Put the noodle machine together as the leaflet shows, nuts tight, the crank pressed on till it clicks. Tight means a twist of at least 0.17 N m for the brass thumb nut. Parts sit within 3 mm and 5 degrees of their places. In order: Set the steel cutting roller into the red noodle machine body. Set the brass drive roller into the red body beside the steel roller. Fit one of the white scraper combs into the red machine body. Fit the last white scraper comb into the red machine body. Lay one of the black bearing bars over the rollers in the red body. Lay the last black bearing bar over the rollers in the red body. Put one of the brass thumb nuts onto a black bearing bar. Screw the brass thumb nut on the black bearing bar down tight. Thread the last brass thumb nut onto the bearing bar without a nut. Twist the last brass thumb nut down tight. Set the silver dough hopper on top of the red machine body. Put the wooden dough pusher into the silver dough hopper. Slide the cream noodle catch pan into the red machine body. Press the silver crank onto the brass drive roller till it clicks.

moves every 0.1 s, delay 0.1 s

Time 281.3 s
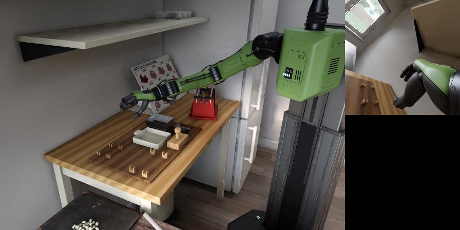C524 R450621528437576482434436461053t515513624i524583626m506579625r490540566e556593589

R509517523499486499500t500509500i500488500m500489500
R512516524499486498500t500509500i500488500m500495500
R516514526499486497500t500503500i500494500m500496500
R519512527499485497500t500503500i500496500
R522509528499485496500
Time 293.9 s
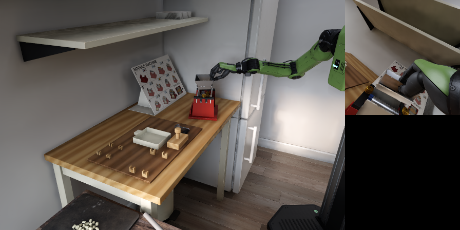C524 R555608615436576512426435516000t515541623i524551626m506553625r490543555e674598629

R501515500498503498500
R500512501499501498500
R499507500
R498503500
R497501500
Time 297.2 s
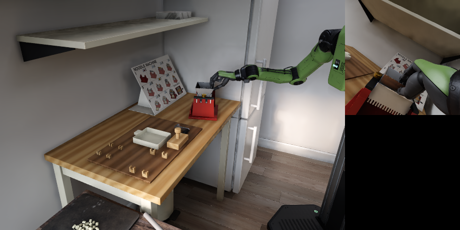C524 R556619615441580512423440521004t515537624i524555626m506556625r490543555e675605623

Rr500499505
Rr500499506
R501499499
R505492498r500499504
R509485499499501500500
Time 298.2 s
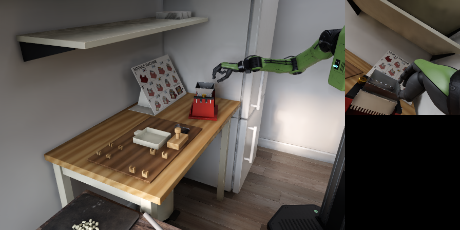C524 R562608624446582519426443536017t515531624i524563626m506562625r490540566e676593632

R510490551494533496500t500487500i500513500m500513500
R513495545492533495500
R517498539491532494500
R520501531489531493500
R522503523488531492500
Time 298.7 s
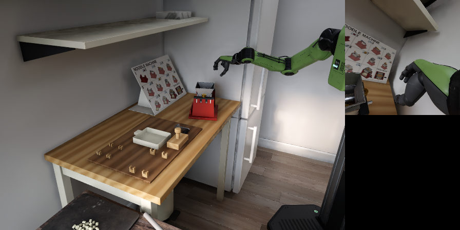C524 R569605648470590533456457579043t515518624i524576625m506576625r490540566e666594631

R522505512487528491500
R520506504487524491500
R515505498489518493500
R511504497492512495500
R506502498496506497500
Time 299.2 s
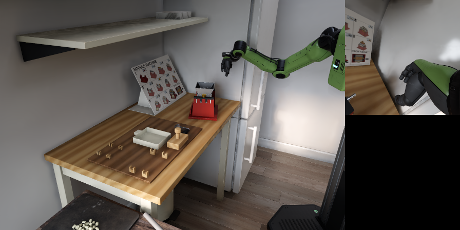C524 R579608651495598519490480597044t515517624i524576625m506576625r490540566e653596625

hold
hold
hold
B501500503
B502500510
B503500522
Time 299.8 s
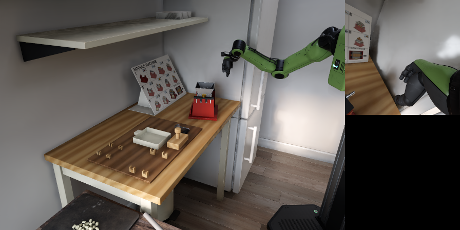C524 R579608650497598517492482598044t515517624i524576625m506576625r490540566e651596624

R499500499 B505500535
R499500498 B508500546
B510500555
B510501563
R499500499 B511501570
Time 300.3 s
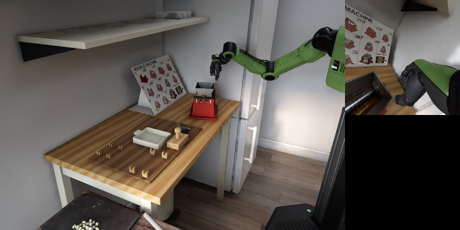C524 R557608630494598517477483596044t515517624i524576625m506576625r490540566e634596616

R500499499500500500500 B512501575
B513501578
B514501580
R500500499 B514501579
B513501578
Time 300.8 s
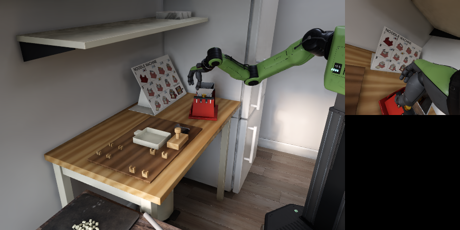C524 R524608584490598514451483585044t515517624i524576625m506576625r490540566e603596593

B512501574
B511501568
B510501560
B509501551
B507501542
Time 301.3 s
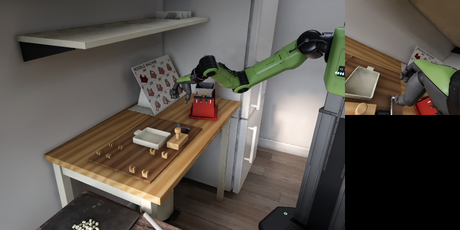C524 R508608536487598511431483570044t515517624i524576625m506576625r490540566e581596564

R500499501 B505500531
B503500519
hold
R501500501
hold
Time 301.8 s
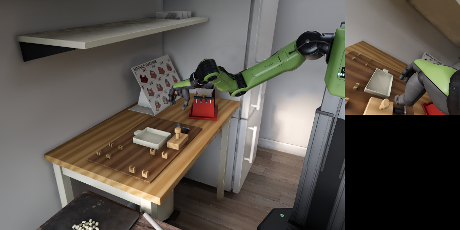C524 R505608521486598510426482564044t515517624i524576625m506576625r490540566e574596552

hold
hold
hold
hold
hold
R499510502498504498500
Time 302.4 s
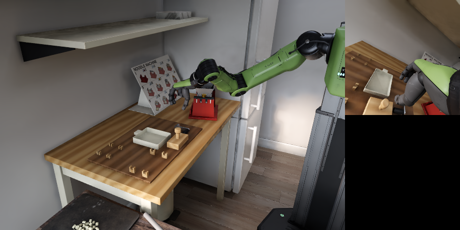C524 R505608521486598510426482565044t515517624i524576625m506576625r490540566e575596552

R498522503496509496500
R498534503495513494500
R498540503494515494500
R500542503495515494500
R501540502496512496500
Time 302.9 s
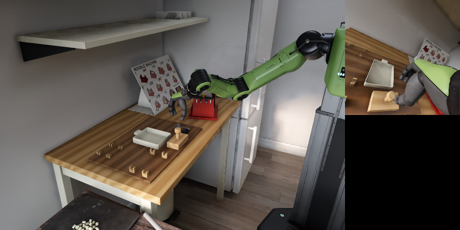C524 R505623522496600504439494579044t515517624i524576625m506576625r490540566e576599548

R501533501497507498500
R501526501
R500518501
R500512500500499500500
R500506499
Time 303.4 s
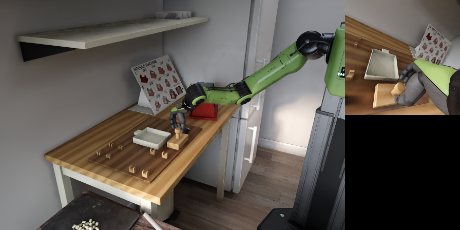C524 R505638523499600501446499584044t515517624i524576625m506576625r490540566e578603545

hold
R500500500500500500500
Rt500505500i500495500m500496500
Rt500512500i500488500m500489500
Rt500512500i500488500m500489500
Rt500502500i500498500m500499500
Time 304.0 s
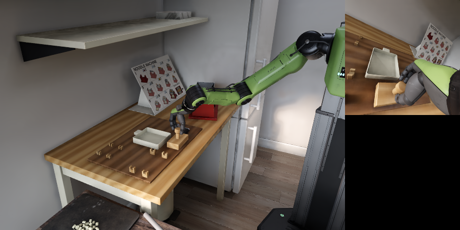C524 R505639523500600501446499584035t515522624i524571626m506572625r490540566e579604545

Rt501509498i499496499m500497499r500500498
Rt502519494i498491497m500493497r500500497
Rt503528490i498486495m499487495
Rt503525491i498486495r500500497
Rt503525491i498485495m500488495r500500497
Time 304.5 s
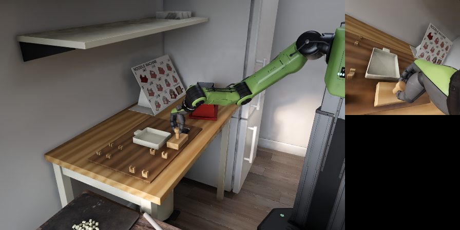C524 R505639523500600501446499584021t515530623i523566625m506566624r490540563e579604545

Rm500489496
Rr500500497
R501498499
R500493499
R500485498500499500500r500501498
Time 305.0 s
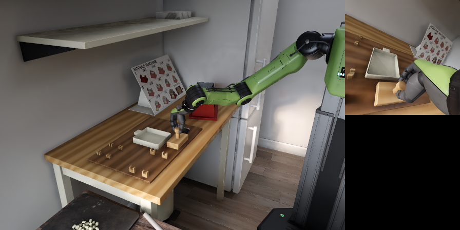C524 R505639523500600501446499584021t515529624i523566625m505565624r490540559e579604545

R498477492500496500500
R496470483499492499500
R494464473498487498500t502525491r500501499
R492462465497483498500
R492461462497480498500
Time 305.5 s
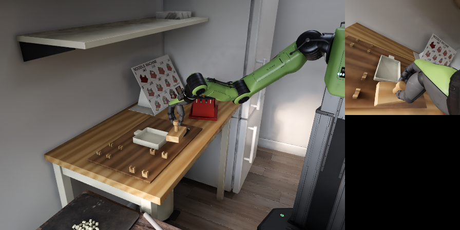C524 R503624514501600499434502575021t515529624i523566625m505565624r490542557e575601541

R493461461497479498500r500501499
R494461461498478499500
R494460461498477500500
R495460461499477501500
R497460462500477502500
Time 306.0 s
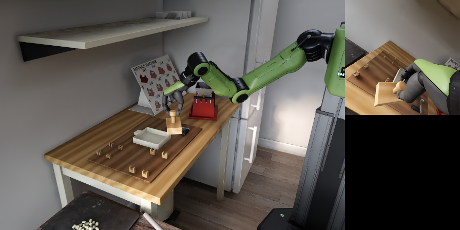C524 R500603494505600497410506543021t514530624i523566625m505565624r490543556e569594527

R498465465500478503500
R499472469501480504500
R499486477501486503500
R500499486501492502500
R500503493500496501500
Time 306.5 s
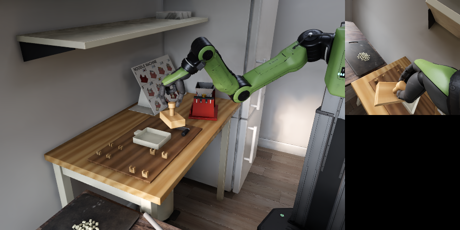C524 R499590478501600499401501511021t514530624i523566625m505565624r490543556e567588515

hold
hold
hold
hold
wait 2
B496500496
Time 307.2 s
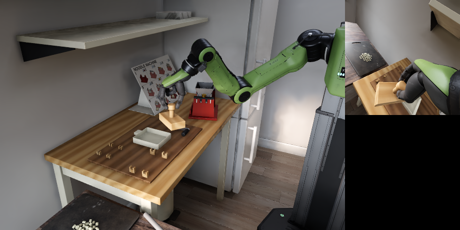C524 R499591477500600499400500509021t514530624i523566625m505565624r490543556e567589514

B485500486
B470501470
R503497505500500501500 B456502456
R504496507 B447503447
B443503446
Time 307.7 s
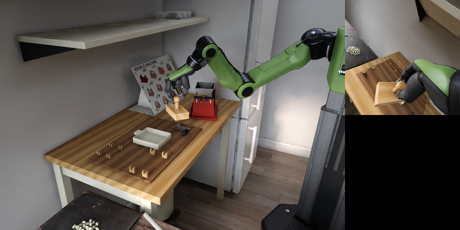C524 R504592499500600500401500516021t514530624i523566625m505566624r490543556e576589531

B445503448
B454502457
B467501468
R498501497 B482500484
B495500490
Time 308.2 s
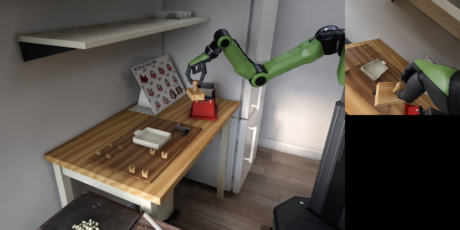C524 R527591550499600499406499534021t514530624i523566625m505566624r490543556e600589566

R497502496 B501500483
R499501499 B501500466
B499500450
R503497505 B498500438
B498500432
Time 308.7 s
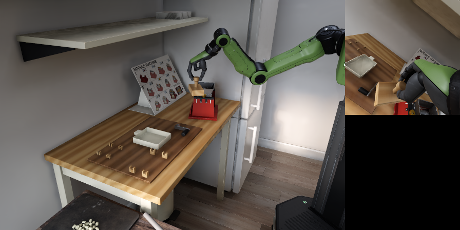C524 R529591571499600500410499544021t514530624i523566625m505566624r490543556e605589578

B498500431
B498500435
B498500444
B499500457
B500500473
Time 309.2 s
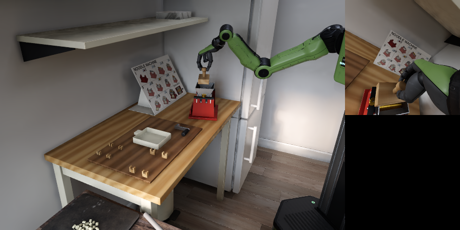C524 R544591613499600500423499564021t514530623i523566625m505566624r490543556e619589602

R499500498 B500500489
R498500497
hold
hold
hold
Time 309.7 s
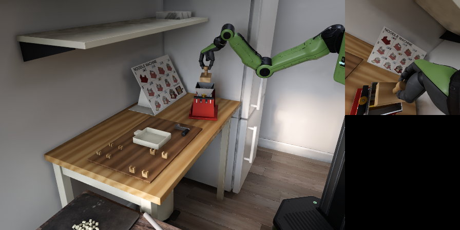C524 R546591618499600500425500566021t514530624i523566625m505566624r490543556e623589607

hold
hold
R500499499500500500500
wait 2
R499509498499500499500
R497519496
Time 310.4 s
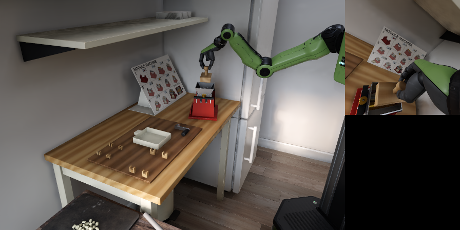C524 R546591618499600500425500566021t514530624i523566625m505566624r490543556e622589607

R498523496499500499500
R499520498500500499500
R500518499
R501518499
R500517499
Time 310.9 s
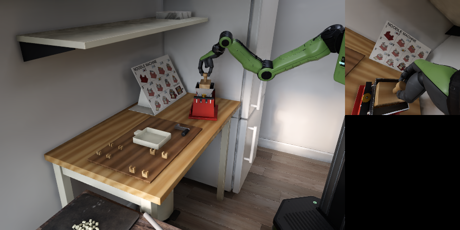C524 R545602617501600499425502566021t514530624i523566625m505566624r490543556e625593606

R500517499
R500516500
R501515500
R500510500
R500507499
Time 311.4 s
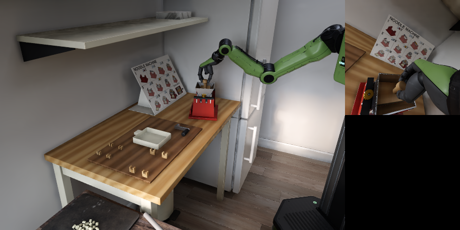C524 R545611617501600499425502566021t514530623i523566625m505566624r490543556e628598606

R500503499
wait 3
R500500500
hold
hold
Rt501513496i499493498m500494498
Rt500501500i500499500m500499500
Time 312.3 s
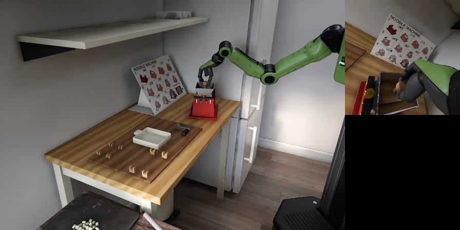C524 R545613617501600499425501566021t514529624i523566625m505565624r490543556e629599606

R500500500t500499500i500502500m500501500
Rt500498500i500503500m500503500
Rt500497500i500504500m500504500
Rt500492500i500507500m500508500r500499502
Rt501493500i500505500m500506500r500499505
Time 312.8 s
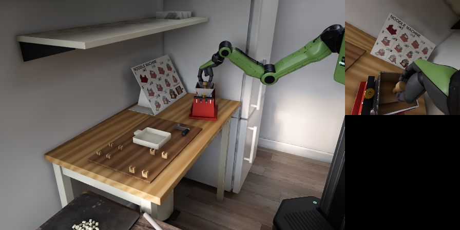C524 R545613617501600499425501566029t514526624i523570625m505569625r490543556e629598606

Rm501504500r500499505
Rr500499505
Rr500499505
R500495500r500499505
R500485500
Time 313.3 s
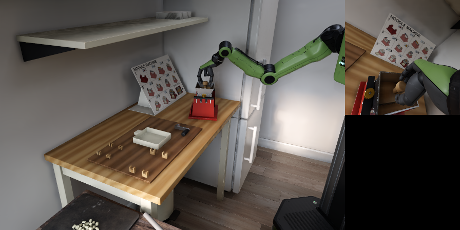C524 R545613617501600499425502566040t515519624i523574625m506574625r490541564e629598606

R501475502
R503468505500501500500
R510470514502504500500
R521479527504509500500
R525490532505510499500t500499501i500501501m500501501
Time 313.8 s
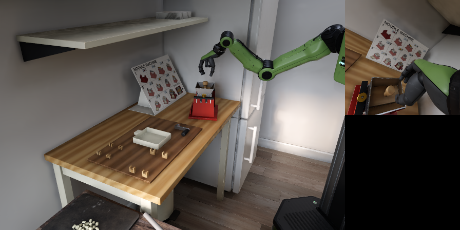C524 R548599621501600501428500569040t515519624i523574625m506574625r490540566e626593608

R521498527504509499500
R513501516503505500500i500501500
R506501506
hold
hold
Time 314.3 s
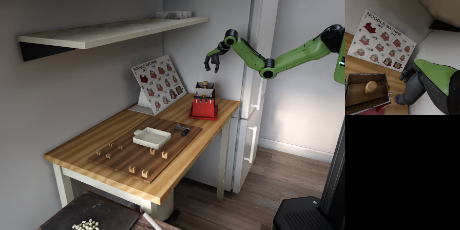C524 R555598631501600506436496576042t515518625i523575625m506575626r490540566e631593616

hold
B503500502
B510500507
B522500515
B533501523
B544501530
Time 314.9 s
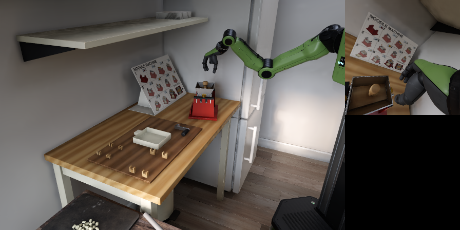C524 R550598627501600506434496575042t515518625i523575625m506575626r490540566e625593614

R497502498 B552502535
B559502540
B564503543
B566503544
B567503545
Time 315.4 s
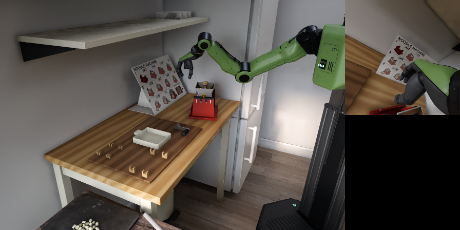C524 R511598597500600506425496565042t515518625i523575625m506575626r490540566e588593594

R500500499 B565503543
B562502540
B556502536
B548502533
B539501527
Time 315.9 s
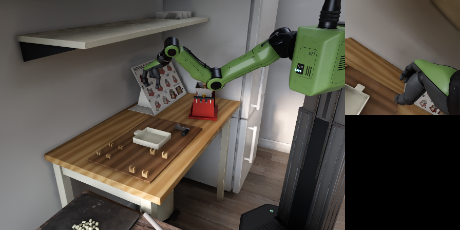C524 R471599556500600506415496553042t515518625i523575625m506575626r490540566e548593566

B528501518
R502498502500501500500 B517501511
hold
hold
hold
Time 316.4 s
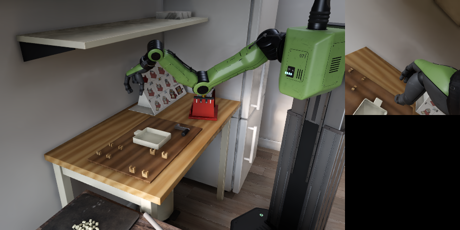C524 R457599538500600506412497548042t515518625i523575625m506575626r490540566e533593552

hold
hold
hold
R501500500500500500500
hold
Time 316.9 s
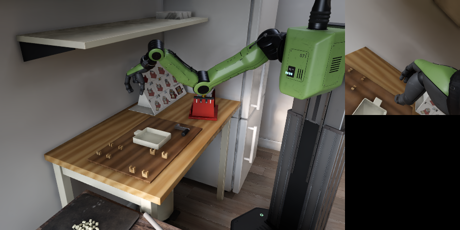C524 R457598538499600506412497548042t515518625i523575625m506575626r490540566e533593553

hold
hold
hold
hold
hold
R499511499
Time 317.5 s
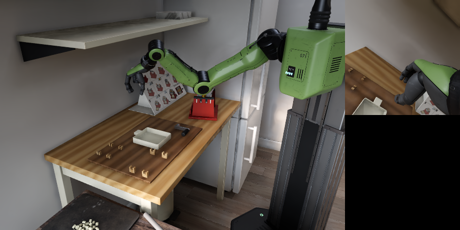C524 R458598538499600506412497548042t515518625i523575625m506575626r490540566e533593553

R497524499
R496536499
R496542499499500501500
R497545500
R499546501499500500500
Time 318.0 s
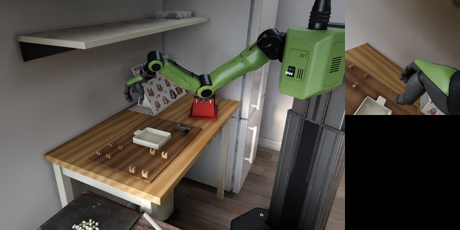C524 R456612538499600505412497548042t515518625i523575625m506575626r490540566e537599553

R501546501499500500500
R502546501498500500500
R503544501498500500500
R503541501498500500500
R502534501498500500500
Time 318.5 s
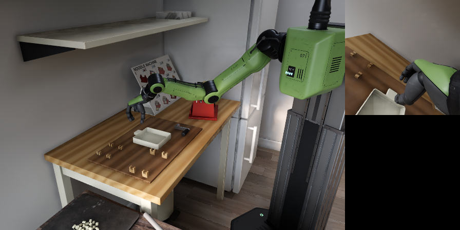C524 R456637539499600503412498548042t515518625i523575625m506575626r490540566e545607555

R501527500
R501520500499499500500
R501514500
R500506500
hold
